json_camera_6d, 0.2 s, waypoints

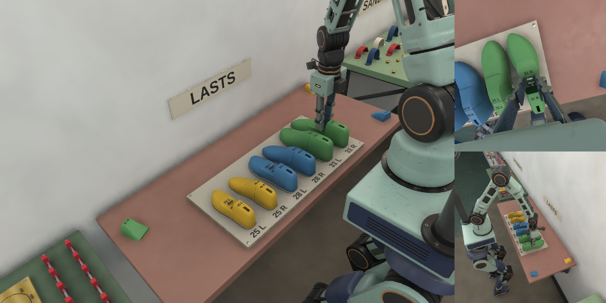R 310 -96 1089, 9 76 64, 74 -48 46, 26. Base. Camera 724, -10 -76 -64
{"arm": {"position": [0.310, -0.096, 1.089], "rotation": [-0.661, -0.436, 0.611, 0.745, -0.483, 0.460], "gripper": 0.026}, "base": [0.000, 0.000, 0.000]}

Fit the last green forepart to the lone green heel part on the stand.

{"arm": {"position": [0.310, -0.098, 1.087], "rotation": [-0.660, -0.436, 0.611, 0.745, -0.483, 0.461], "gripper": 0.027}, "base": [0.000, 0.000, 0.000]}
